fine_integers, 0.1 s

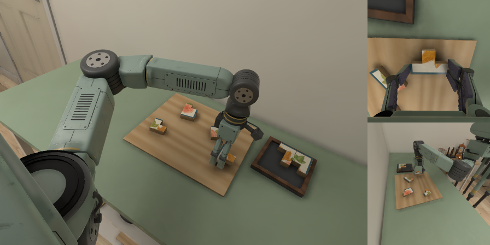R 672 -65 46, 0 0 -100, -98 -20 0, 83. Base. Camera 219 -235 581, 59 44 -68, 66 -75 9
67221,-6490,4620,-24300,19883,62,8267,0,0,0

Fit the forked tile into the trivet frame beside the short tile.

69209,-7788,6484,-24166,20044,58,7782,-10,3,0
